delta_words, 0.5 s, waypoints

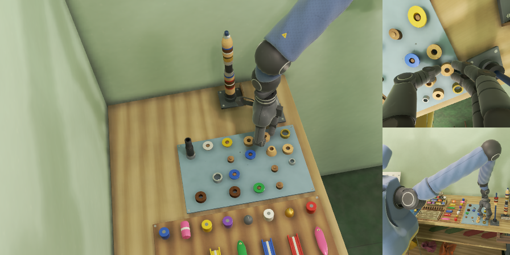R 97 1198 846, 0 100 1, 40 -1 92, 21, tips 0 -23 175, 15 20 177, -15 21 177. Base. Camera 1220, -9 80 60, 99 11 0

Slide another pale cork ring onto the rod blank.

R right 1 up 9 tipaway 0 close 15t500513496i500490497m500490497 B500500500
